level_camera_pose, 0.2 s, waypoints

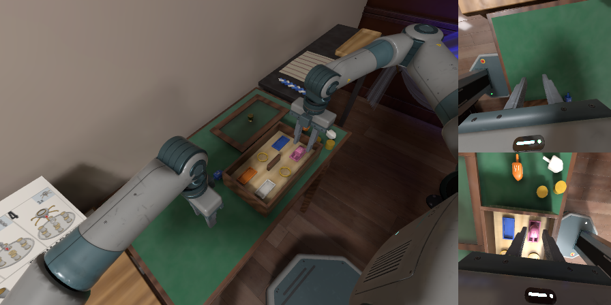R 222 618 515, 0 100 0, 70 1 -72, 42. L -105 572 236, 0 100 0, -72 0 69, 42. Base. Camera 702, -6 78 62, 100 7 0
R555654379500600500570501428042 L474643309500600500428500569042 B500500500

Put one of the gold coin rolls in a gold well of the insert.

R563648385500600500550500414042
